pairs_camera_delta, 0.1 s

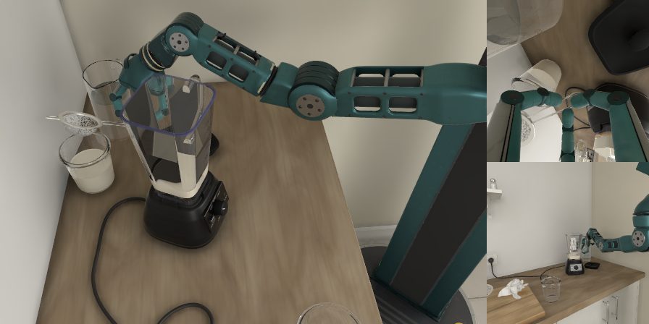R -234 -73 967, -29 85 44, 84 45 -31, 16, tips 0 -19 136, 12 7 135, -14 8 135. Camera 798, 0 -67 -74

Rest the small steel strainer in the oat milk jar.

position x=-9 y=+14 z=+9 rotation rx=-0.5 ry=+0.0 rz=-0.7 grip=-15 thumb thumb_x=+0 thumb_y=+4 thumb_z=-2 index index_x=-1 index_y=+2 index_z=+0 middle middle_x=+5 middle_y=-2 middle_z=-3
